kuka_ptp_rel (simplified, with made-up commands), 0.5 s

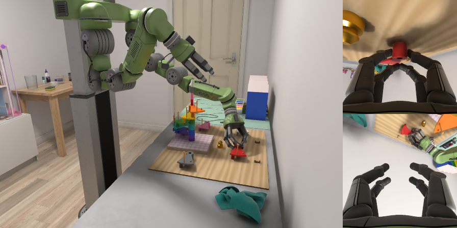R joints 27 -1 86 56 92 -139 -70, 581 -287 1169, 61 36 -71, -50 86 0, 44, tips 18 -30 146, 18 30 147, -18 29 146, -18 -30 146. L joints -15 41 16 24 56 -63 -135, 711 -107 822, 33 -61 -72, 88 47 0, 23, tips 18 19 146, 18 -20 146, -18 -5 145, -18 5 145. Torso joints 690. Base. Camera 762 -1156 1310, -32 89 -31, 94 33 -1

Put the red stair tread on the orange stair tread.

R: GRIP(44.0)
L: PTP_REL {A1 -0.59, A2 -12.74, A3 21.24, A4 8.67, A5 -0.36, A6 -16.58, A7 18.00}
L: GRIP(8.2)
